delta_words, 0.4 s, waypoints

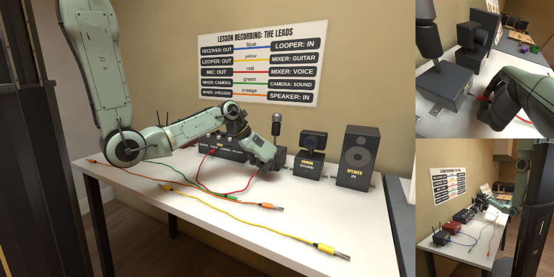R 205 349 743, 13 93 35, 83 9 -56, 2, tips 23 40 129, 24 67 131, 8 54 75, -14 52 67. Base. Camera 375, 0 30 96, 100 1 0

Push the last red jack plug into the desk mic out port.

R right 6 down 3 away 10 tipaway 3 tipright 2 close 2t502508497i501493496m500500500r500500500 B501500501
